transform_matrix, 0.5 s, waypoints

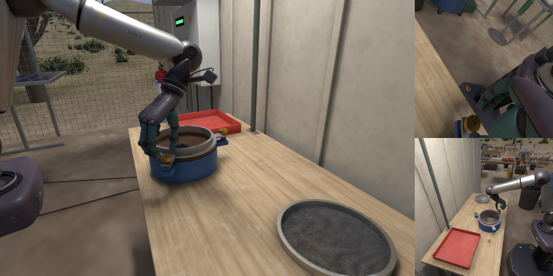R 437 -177 920, 0 0 -100, -97 -24 0, 35, tips 15 21 124, 23 72 126, 6 72 125, -10 40 66, -21 39 60. Base. Camera 243 -674 1162, 50 77 -39, 83 -56 -4
matrix: 0.237 -0.971 -0.003 0.437 -0.971 -0.237 0.000 -0.177 -0.001 0.003 -1.000 0.920; gripper: 0.035; thumb: 0.015 0.021 0.124; index: 0.023 0.072 0.126; middle: 0.006 0.072 0.125; ring: -0.010 0.040 0.066; little: -0.021 0.039 0.060
base: 0.000 0.000 0.000

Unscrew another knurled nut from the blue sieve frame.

matrix: 0.241 -0.971 0.000 0.440 -0.971 -0.241 -0.007 -0.178 0.007 0.001 -1.000 0.902; gripper: 0.037; index: 0.024 0.072 0.126; middle: 0.006 0.073 0.125; little: -0.021 0.039 0.059
base: 0.000 -0.001 0.000
